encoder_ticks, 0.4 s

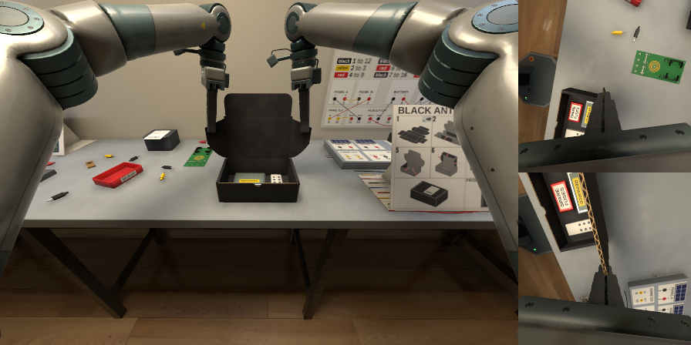R joints 126 12 -111 55 121 -108 -30, 682 -145 191, -5 -15 -99, 94 -35 0, 2. L joints 126 13 -111 55 -60 108 -31, 683 151 190, -5 15 -99, 94 35 0, 2. Torso joints 465. Base. Head 0 32. Camera 145 0 362, 85 0 -53, 0 -100 0
3480,2183,784,2678,3421,821,1704,2,3478,2191,787,2679,1368,3277,1699,2,465,0,0,2048,2048,2411

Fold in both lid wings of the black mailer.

3507,2179,727,2693,3544,844,2194,0,3503,2184,733,2693,1486,3259,2188,0,465,0,0,2048,2049,2411
